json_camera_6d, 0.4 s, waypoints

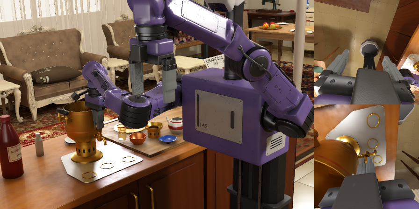R -225 80 1756, 4 96 29, 69 19 -70, 5. L -9 -26 1021, 3 96 29, -68 -19 71, 94. Base. Camera 1684, -3 -96 -29
{"right": {"position": [-0.225, 0.080, 1.756], "rotation": [0.719, -0.228, 0.657, 0.694, 0.185, -0.695], "gripper": 0.005}, "left": {"position": [-0.009, -0.026, 1.021], "rotation": [-0.732, 0.224, -0.643, -0.680, -0.192, 0.707], "gripper": 0.094}, "base": [0.000, 0.000, 0.000]}

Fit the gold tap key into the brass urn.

{"right": {"position": [-0.224, 0.090, 1.760], "rotation": [0.708, -0.232, 0.667, 0.705, 0.188, -0.684], "gripper": 0.004}, "left": {"position": [-0.009, -0.026, 1.021], "rotation": [-0.732, 0.223, -0.643, -0.680, -0.192, 0.707], "gripper": 0.094}, "base": [0.000, 0.000, 0.001]}
